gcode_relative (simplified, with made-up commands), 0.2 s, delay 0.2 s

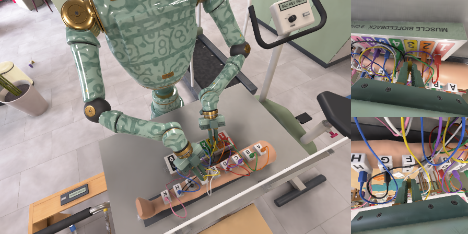R 595 -57 162, 66 25 -71, -35 94 0, 11. L 470 77 96, 68 -19 -71, 25 97 -1, 11. Base. Camera 716 -163 825, -52 15 -84, 40 91 -9

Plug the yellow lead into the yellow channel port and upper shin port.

T1 G91 G1 X0.4 Y-0.2 Z-2.7 A0.0 B0.0 C0.0 S0.2
T2 G91 G1 X-7.1 Y-0.7 Z-5.4 A0.0 B0.0 C0.0 S0.2
